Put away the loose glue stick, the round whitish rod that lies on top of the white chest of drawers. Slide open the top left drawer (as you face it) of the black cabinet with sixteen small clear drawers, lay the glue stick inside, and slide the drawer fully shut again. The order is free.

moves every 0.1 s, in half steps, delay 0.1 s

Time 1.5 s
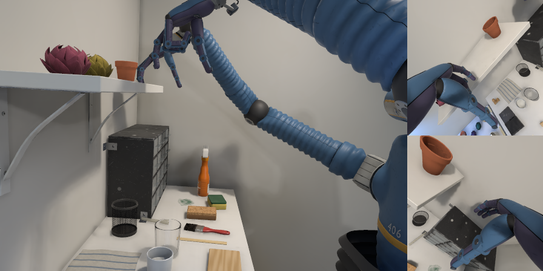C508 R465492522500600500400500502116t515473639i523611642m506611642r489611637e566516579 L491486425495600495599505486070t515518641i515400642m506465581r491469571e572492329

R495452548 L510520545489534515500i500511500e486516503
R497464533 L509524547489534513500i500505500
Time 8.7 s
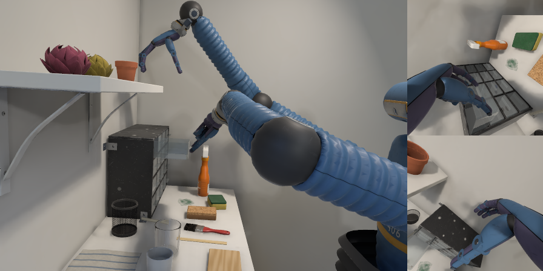C508 R464481534500600500400500502116t515473639i523611642m506611642r489611637e569509576 L498550517436577501498500400039t514497644i515423642m507464566r490464558e542521372

L539496483t500502500i500498500
R503496495 L535506457501502496500t500501500e502510463
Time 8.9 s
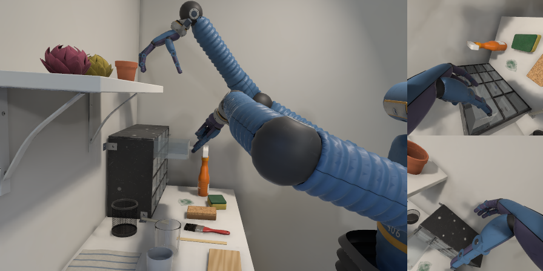C508 R464481534500600500400500502116t515473639i523611642m506611642r489611637e569509576 L501550517436577501498500400041t514499644i515423642m507464566r490464558e542521372

L519520432500502490500i500497500m500502506r501503505e503520440
L499532414499500486500i500497500m500501507r501502506e502536428
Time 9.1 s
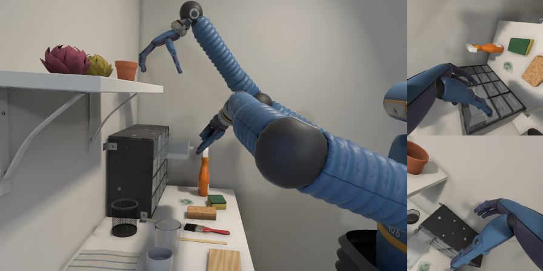C508 R464481534500600500400500502116t515473639i523611642m506611642r489611637e569508576 L504551512437578502498500400042t514500644i515422642m507464566r490464558e542521368

L486540411499500486500t500499499m500500509r500502507e502546428
L474552420500504484500m500500508r500501507e501556432
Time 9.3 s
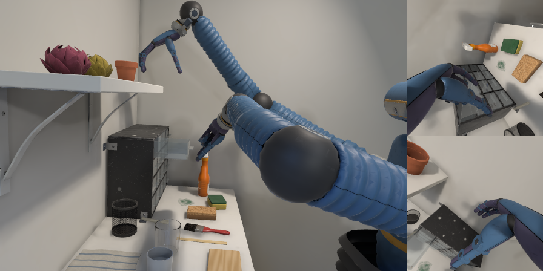C508 R464481534500600500400500502116t515473639i523611642m506611642r489611637e569508576 L504555502441581501498500400042t514499644i515419642m507465572r491466563e543523360

L464558432500506482500m500501507r500502506
L452568453498510480500
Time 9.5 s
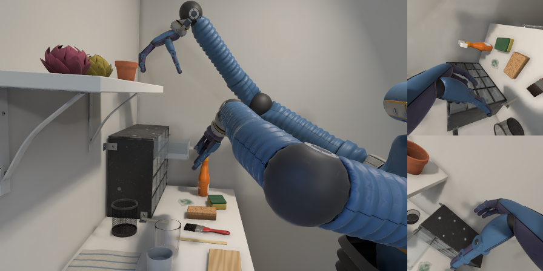C508 R464481533500600500400500502116t515473639i523611642m506611642r489611637e568509576 L501562495446584502496500400042t514499643i515419642m507465577r491467567e543528352

L443574474498514480500r500501502
L437576494498516482500
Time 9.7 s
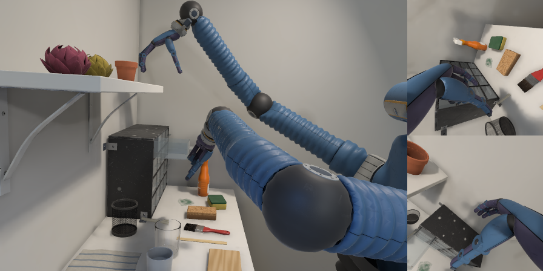C508 R464481534500600500400500502116t515473639i523611642m506611642r489611637e569509577 L496569491452588504491500400042t515499643i515419642m506465579r491468570e543535348

R502496500 L435576504498514484500e478574532
L439576512499514486500e480566539
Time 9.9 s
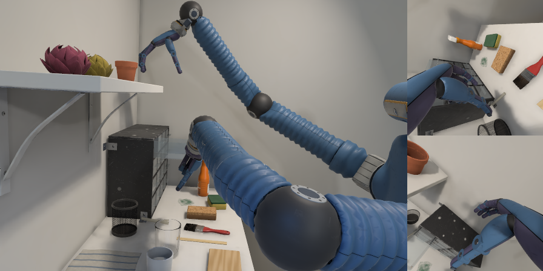C508 R464481534500600500400500502116t515473639i523611642m506611642r489611637e569509577 L489578491459591506486500401042t515499643i515419642m506465579r491469570e541543349

L446576516499512488500
R505496495 L458568524498508492500
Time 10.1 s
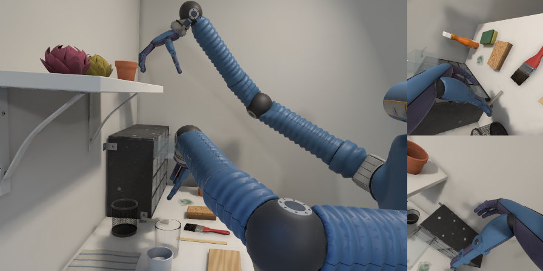C508 R464481534500600500400500502116t515473639i523611642m506611642r489611637e569509577 L482587492464593507481500402042t515499643i515419642m506465579r491469570e539550352

L472560529
L483542526500500500500
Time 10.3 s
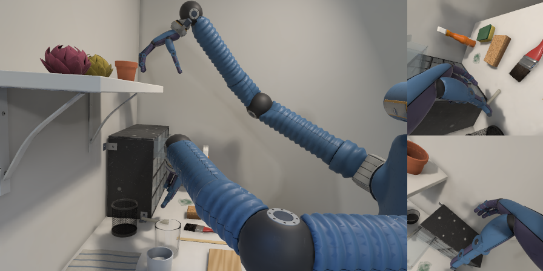C508 R464481534500600500400500502116t515473639i523611642m506611642r489611637e569509577 L478594495467594507478500402042t515499643i515419642m506465579r491469570e537556357

L491528516
L497510507
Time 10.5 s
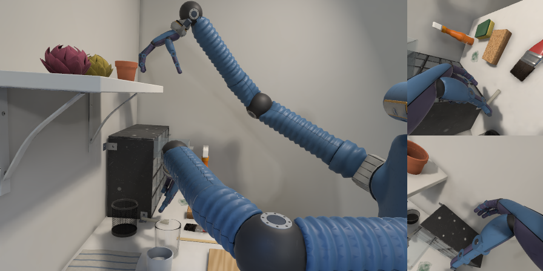C508 R464481534500600500400500502116t515473639i523611642m506611642r489611637e569509577 L477598498467594507478500402042t515499643i515419642m506465579r491469570e536559361

hold
L502496498
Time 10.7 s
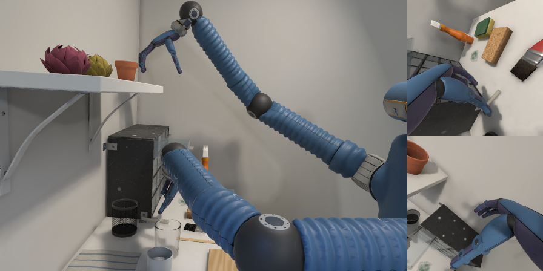C508 R464481534500600500400500502116t515473639i523611642m506611642r489611637e569509577 L476600499467594507479500402042t515499643i515419642m506465579r491469570e536560362

hold
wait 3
L503494497
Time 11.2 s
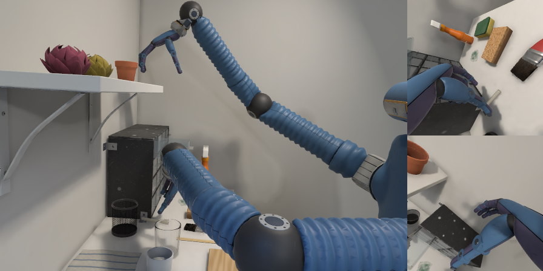C508 R464481534500600500400500502116t515473639i523611642m506611642r489611637e569509577 L476600499467594507479500402042t515499643i515419642m506465579r491469570e536560362

L505492495
Le499498504
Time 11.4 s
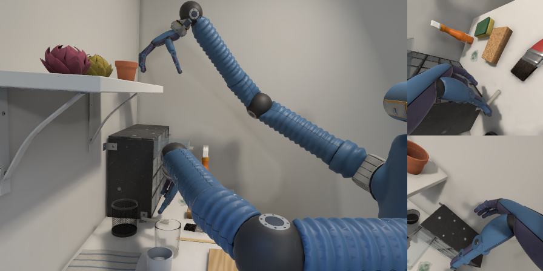C508 R464481534500600500400500502116t515473639i523611642m506611642r489611637e569509577 L476600499467594507479500402042t515499643i515419642m506465579r491469570e536560362

hold
L502496500
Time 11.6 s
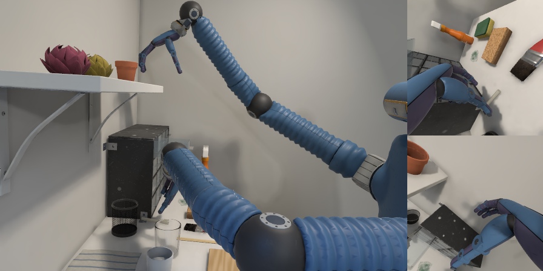C508 R464481534500600500400500502116t515473639i523611642m506611642r489611637e569509577 L477600498467594507479500402042t515499643i515419642m506465579r491469570e536559361

hold
L502498500t500498500i500503500
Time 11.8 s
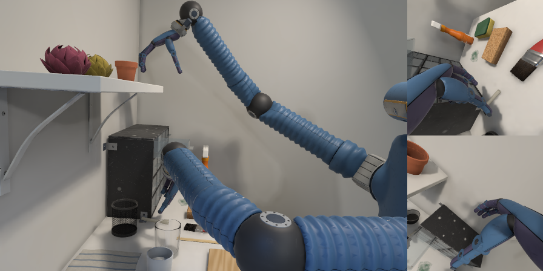C508 R464481534500600500400500502116t515473639i523611642m506611642r489611637e569509577 L477600498467594507479500402042t515499643i515419642m506465579r491469570e536559361

L500504498t500495501i500505500
L496512499i500505500
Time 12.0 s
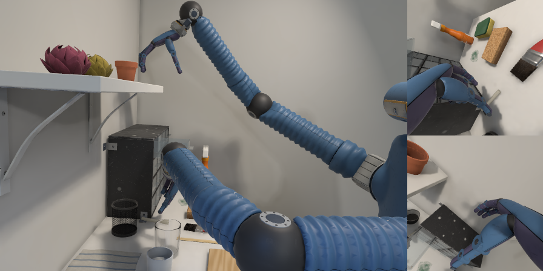C508 R464481534500600500400500502116t515473639i523611642m506611642r489611637e569509577 L477600499467594507479500402040t515498643i515420642m506465579r491469570e536559361

L494518501t500495501i500505500
L492518502t500496500i501505500
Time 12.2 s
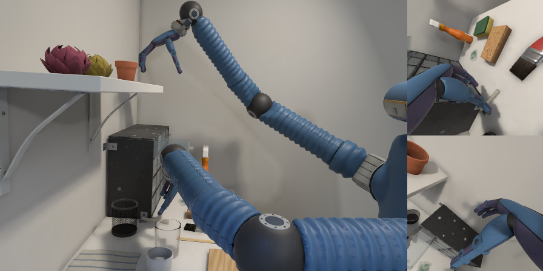C508 R464481534500600500400500502116t515473639i523611642m506611642r489611637e569509577 L476602499467594507479500402036t515495644i515424642m506465579r491469570e536560362

L492520502t500496500i501505500
L494520499t499496500i500505500m500501501
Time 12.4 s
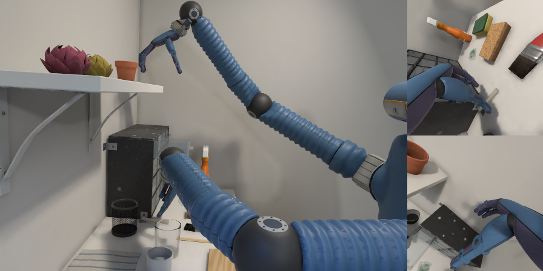C508 R464481534500600500400500502116t515473639i523611642m506611642r489611637e569509577 L475604499467594507479500402033t515494644i515427642m506465579r491469570e536562362

L494518499t499495501i499505500
L494512499t499495500i500505500
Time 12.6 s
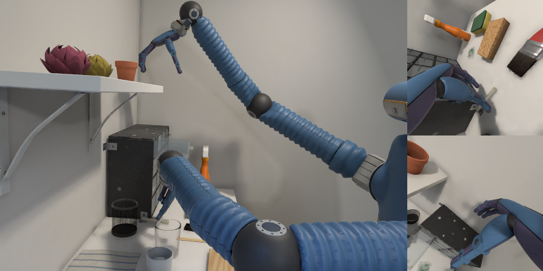C508 R464481534500600500400500502116t515473639i523611642m506611642r489611637e569509577 L474607499467594507479500402030t516492644i515430642m506465579r491469570e536563363

L496510501t499495500i500505500
L498510500i500506500
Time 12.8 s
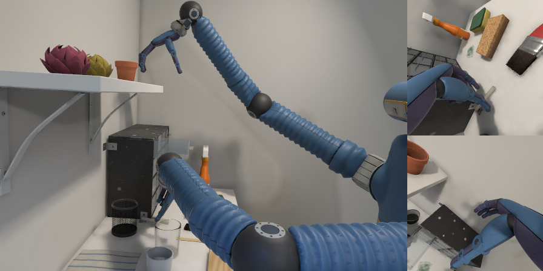C508 R464481534500600500400500502116t515473639i523611642m506611642r489611637e569509577 L473608500467594507479500402026t516490644i515433642m506465580r491469570e536565363

L498510500t499495500i500505500e498508511
L498508498t499495500i500506500
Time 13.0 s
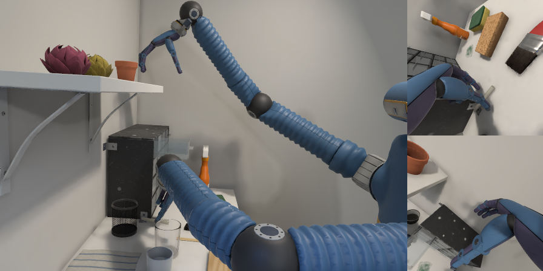C508 R464481534500600500400500502116t515473639i523611642m506611642r489611637e569509577 L473610500467594507479500402023t516488644i515437642m506465580r491469570e536566364

L498506498t499495500i500506500
L500508498t499495500i500506500
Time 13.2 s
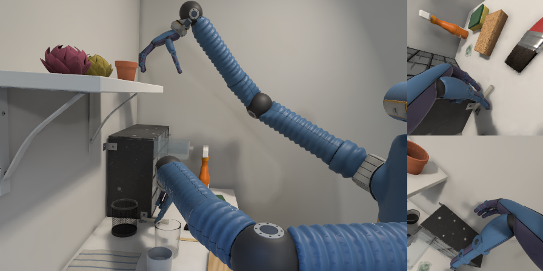C508 R464481534500600500400500502116t515473639i523611642m506611642r489611637e569509577 L472611500467594507479500402019t516486644i515440643m506465580r491469570e536565364

L500506498t499495500i500506500
L500504500t498495500i500506500
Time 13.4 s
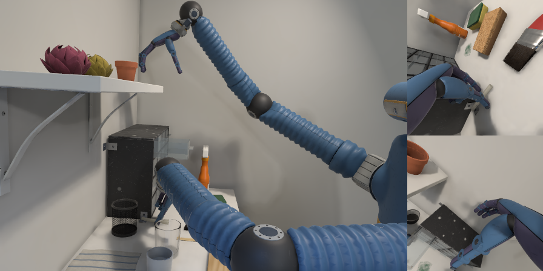C508 R464481534500600500400500502116t515473639i523611642m506611642r489611637e569509577 L472612500467594507479500402015t516484644i515443643m506465580r491469570e536566364

Lt498495500i500506500
Lt498495500i500506500
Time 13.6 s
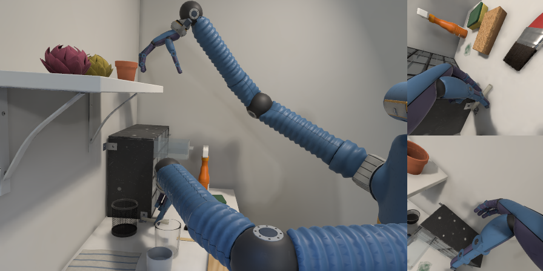C508 R464481534500600500400500502116t515473639i523611642m506611642r489611637e569509577 L472613500467594507479500402013t516483644i515446643m506465580r491469570e536566364

Lt499495500i500507499
R502496498 Lt499495500i500507499
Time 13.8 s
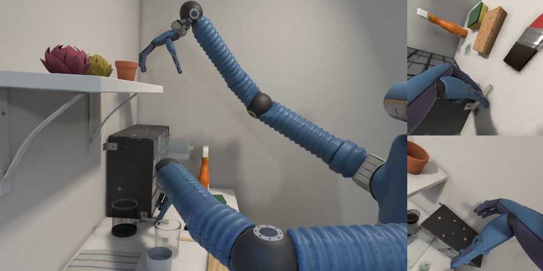C508 R464481534500600500400500502116t515473639i523611642m506611642r489611637e569509577 L472613500466594507479500402010t516482644i515449643m506464580r491469570e536567365

Lt499495500
Lt499495500
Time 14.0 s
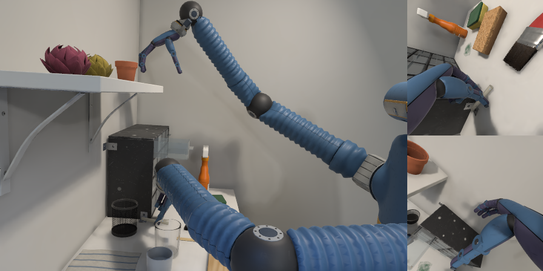C508 R464481534500600500400500502116t515473639i523611642m506611642r489611637e569509577 L472613500467594507479500402008t516481644i515452642m506464580r491469570e536567365

L502500498t499495500
hold
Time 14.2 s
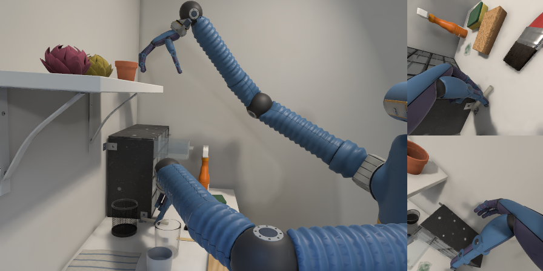C508 R464481534500600500400500502116t515473639i523611642m506611642r489611637e569509577 L472613500466594507479500402006t516480644i515454642m506464580r491469570e536567365

Lt499499500
Lt499492501i501508497m500501499r500500499
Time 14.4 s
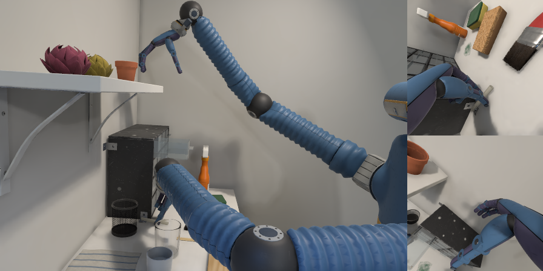C508 R464481534500600500400500502116t515473639i523611642m506611642r489611637e569509577 L472613500466594507479500402005t516480644i515454642m506464580r491469570e536567365

Lt499486500i502513494m500500496r500500496
Lt500481500i503515493
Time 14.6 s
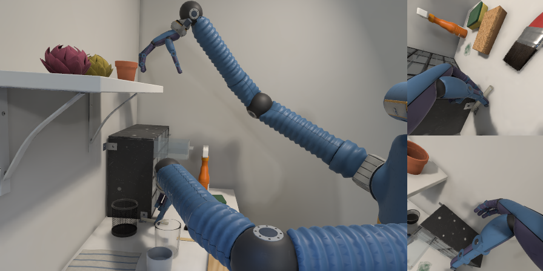C508 R464481534500600500400500502116t515473639i523611642m506611642r489611637e569509577 L471613500466594507479500402005t516480645i515456642m506464579r491469570e536567365

Li503512494m500500496r500500496
Lt500482500i502513494m500500496r500499496
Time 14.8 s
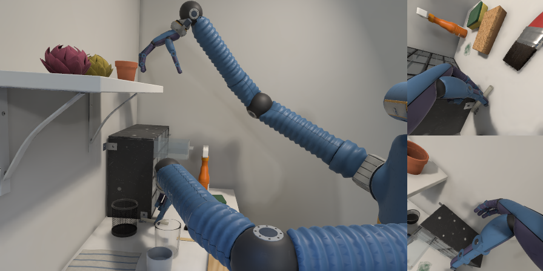C508 R464481534500600500400500502116t515473639i523611642m506611642r489611637e569509577 L471613500466594507479500402003t516478645i516457641m506464578r491469567e536567365

hold
L508486498m501500496r500499497
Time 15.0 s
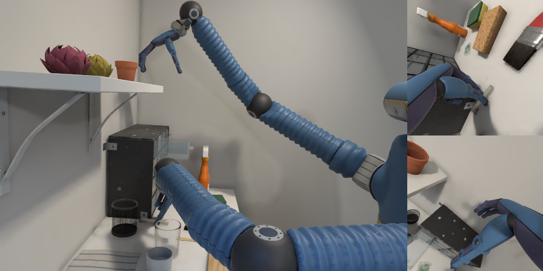C508 R464481534500600500400500502116t515473639i523611642m506611642r489611637e569509577 L471613500466594507479500402003t516478645i515457642m506463576r491468564e536567365

L515464495i503513493r500499497
L524438488502496500500t500487500i502511495r500499497
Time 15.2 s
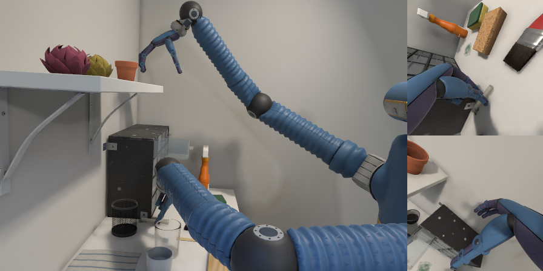C508 R464481534500600500400500502116t515473639i523611642m506611642r489611637e569509577 L472611500467594507479500402002t516477645i515456642m506463576r491467563e536566364

L528420479504492499500t500493500i501506497m500500496r500499497e505462476
L533408472506488499500t500494500r500499498e509454465
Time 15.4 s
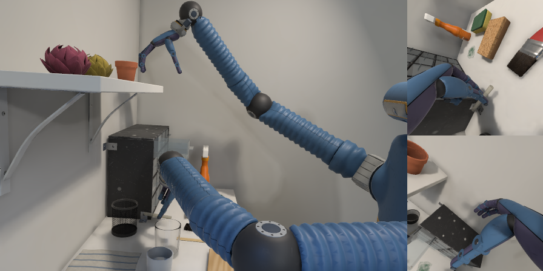C508 R464481534500600500400500502116t515473639i523611642m506611642r489611637e569509577 L475605499467594507481501402003t516477645i516456642m507463575r491467560e536564363

L533402466508486498500i501506497r500498498e513452456
L531400466508484498500m500500496
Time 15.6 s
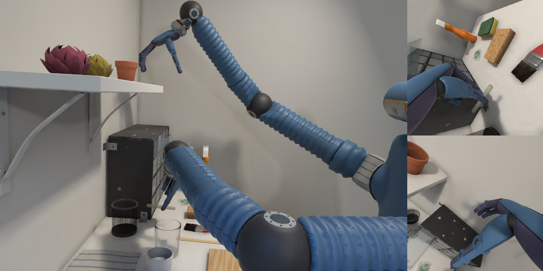C508 R464480534500600500400500502116t515473639i523611642m506611642r489611637e569508577 L478595496466594508485503401004t516478645i515456642m506463574r491466559e537558358

L528398469506486499500
L525396474504488499500e512452479
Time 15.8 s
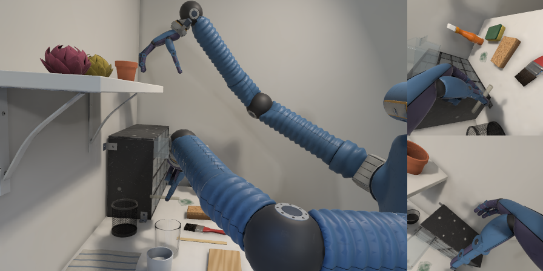C508 R464481534500600500400500502116t515473639i523611642m506611642r489611637e569509577 L481585492466594508491506401004t516478645i515456642m506462573r491465558e539552353

L520392479504490501500m500500497e511452485
L515388486504492499500m500500497e509452496
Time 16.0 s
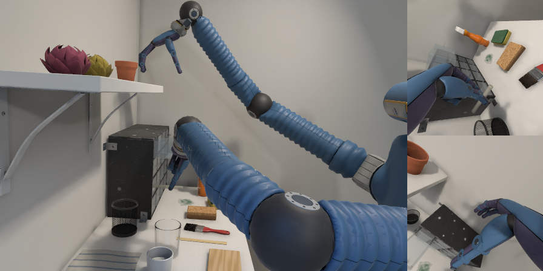C508 R464481534500600500400500502116t515473639i523611642m506611642r489611637e569509577 L483574490466594508495507400004t516478645i515456642m506462572r491464558e540547350

L510390491e506454509
L505388495e504454520
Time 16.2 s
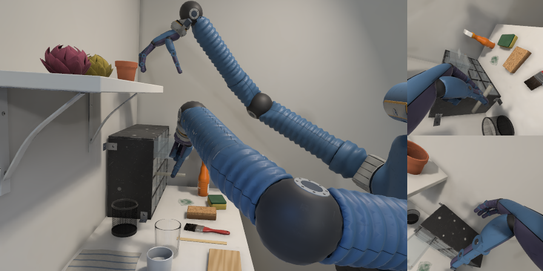C508 R464481534500600500400500502116t515473639i523611642m506611642r489611637e569509577 L484562489466594509498509400004t516478645i515456642m506462571r491464558e541541349

L503390497e505454521
L502394508e502456534
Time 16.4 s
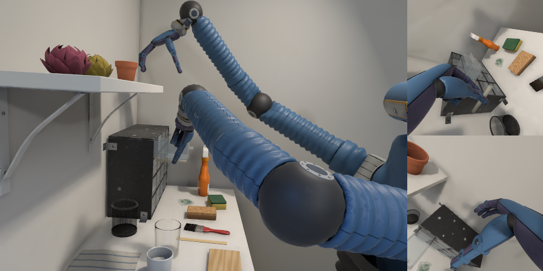C508 R464481534500600500400500502116t515473639i523611642m506611642r489611637e569509577 L484551488466594509498509400004t516478645i515456642m506462571r491464558e542535350

L501396524e500456547
L504424554e495462569
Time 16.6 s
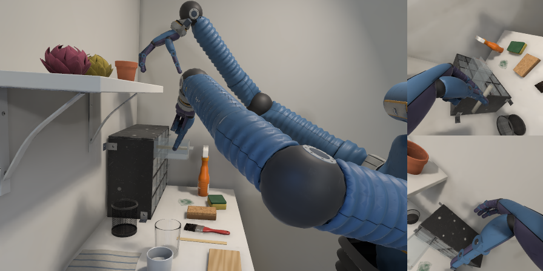C508 R464481534500600500400500502116t515473639i523611642m506611642r489611637e569509577 L484540490467594509498509400004t516478645i515456642m506462571r491464558e543530353

L503460584e491474586
L503490594t499492500m500501497
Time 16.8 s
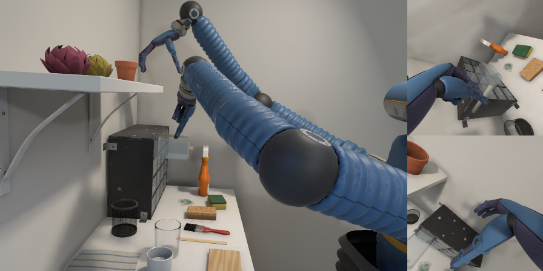C508 R464481534500600500400500502116t515473639i523611642m506611642r489611637e569509577 L485533497467594509498509400004t516478645i515456642m506462571r491464558e543524359

L503500585t500490500i502508496
L504504565t500489500m500500497
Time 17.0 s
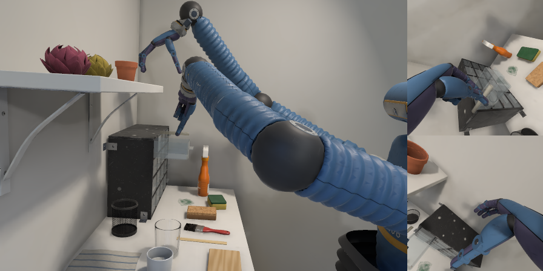C508 R464481534500600500400500502116t515473639i523611642m506611642r489611637e569509577 L485533507467594508498508400004t516478645i515456642m506462570r491464558e542522369

L504500544t499491500i501507497m500500497
L503498522t499494500i500505497
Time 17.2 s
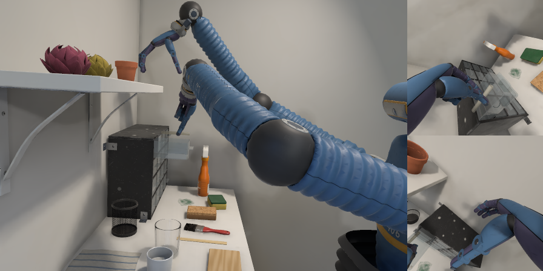C508 R463481534500600500400500502116t515473639i523611642m506611642r489611637e568509576 L485534513467594508498508400004t516478645i516456642m506462569r491464558e541522376

L504496507m501501498
hold
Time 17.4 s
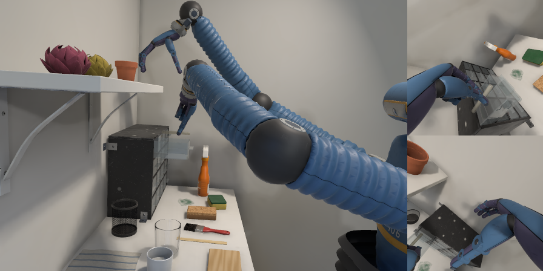C508 R464481534500600500400500502116t515473639i523611642m506611642r489611637e568509576 L485534516467594509498508400004t516478645i515456642m506462569r491464558e541522379

L503496497500500502500i501506498
hold
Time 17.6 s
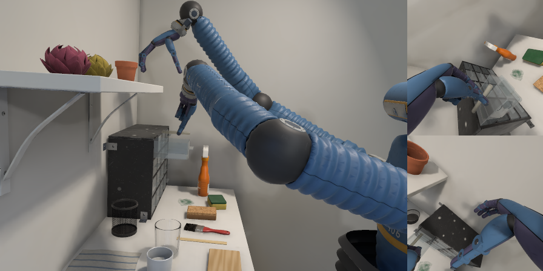C508 R464481534500600500400500502116t515473639i523611642m506611642r489611637e569509576 L485534516466594509498508400004t517478645i515456642m507462569r491464558e541522379

hold
L493512497500502500500e495512507
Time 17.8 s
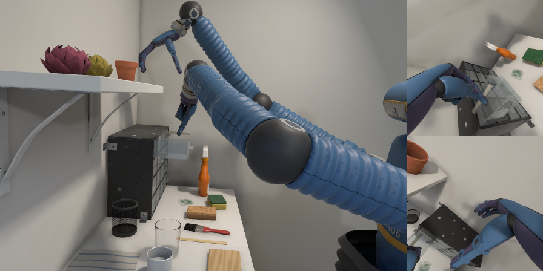C508 R464481534500600500400500502116t515473639i523611642m506611642r489611637e569509576 L485534516466594509498508400004t517478645i515456642m507462569r491464558e541522379

L485530495500504500500e491526506
L481542496e489538505
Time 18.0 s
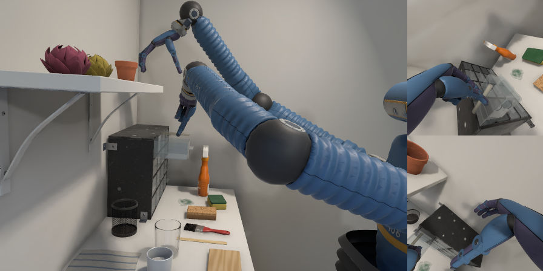C508 R464480534500600500400500502116t515473639i523611642m506611642r489611637e569509576 L484536516466594509497508400004t517478645i515456642m507462569r491464558e541523379

L483546496502502500500e488538503
L485546497
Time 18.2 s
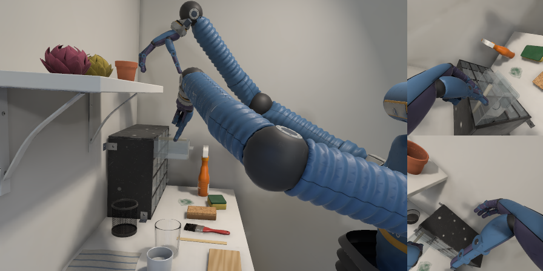C508 R464481534500600500400500502116t515473639i523611642m506611642r489611637e568509576 L482540516466594509496508400004t517478645i515456642m507462569r491464558e540526379

L485542497
L487540499
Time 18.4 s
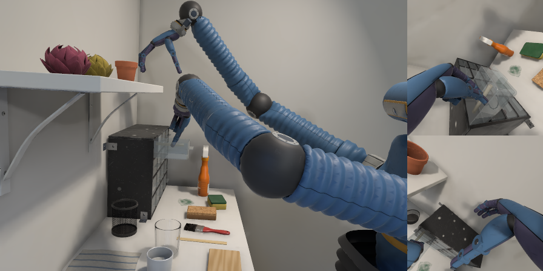C508 R464481534500600500400500502116t515473639i523611642m506611642r489611637e569508576 L480546516466594510495509401004t517478645i515456642m507462569r491464558e539528378

L489534498
L491526498
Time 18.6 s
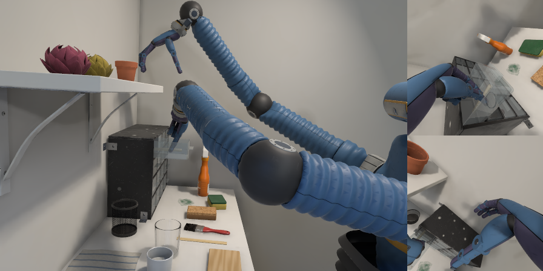C508 R464481534500600500400500502116t515473639i523611642m506611642r489611637e569509577 L478551516466594510495509401004t517478645i515456642m507462569r491464558e538532378

L493520497
hold
